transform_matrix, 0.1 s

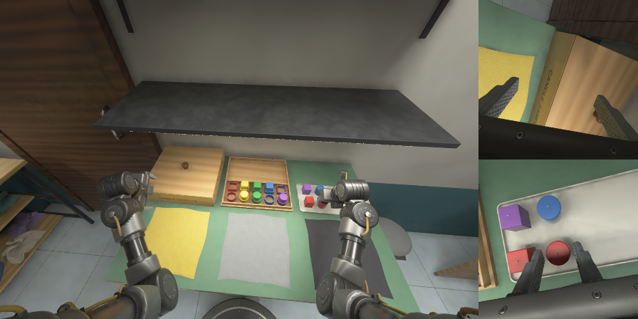R 546 -372 839, 40 -4 -92, -9 -100 0, 43. L 540 355 902, 48 0 -88, 88 0 48, 110. Base. Head 0 46. Camera 131 0 1515, 70 0 -72, 0 -100 0
right matrix: 0.912 -0.089 0.401 0.546 -0.080 -0.996 -0.039 -0.372 0.403 0.003 -0.915 0.839; gripper: 0.043
left matrix: 0.004 0.879 0.477 0.540 1.000 -0.004 -0.001 0.355 0.001 0.477 -0.879 0.902; gripper: 0.110
base: 0.000 0.000 0.000
head: 0.001 0.800

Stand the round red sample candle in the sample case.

right matrix: 0.912 -0.089 0.401 0.545 -0.080 -0.996 -0.039 -0.372 0.403 0.003 -0.915 0.830
left matrix: 0.004 0.879 0.477 0.540 1.000 -0.004 0.000 0.355 0.002 0.477 -0.879 0.902
head: 0.001 0.801
